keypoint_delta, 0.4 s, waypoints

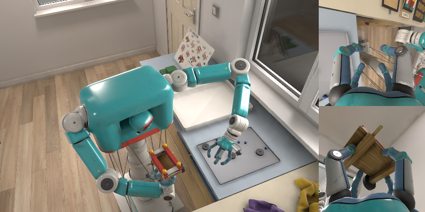R -32 900 591, 0 -100 1, 48 -1 -88, 93, tips 0 -53 123, 39 0 123, 0 53 123, -41 0 124. L 213 1039 713, -48 80 -37, -22 -52 -83, 56, tips 0 35 123, 35 0 123, 0 -35 123, -34 0 123. Base. Camera 1203, -4 68 73, 100 6 0

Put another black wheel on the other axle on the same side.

R500500500507499487493499513t500541489i451500471m500445480r549500472 L542529552575570549578517559t500500500i500500500m500500500r500500500 B500500500
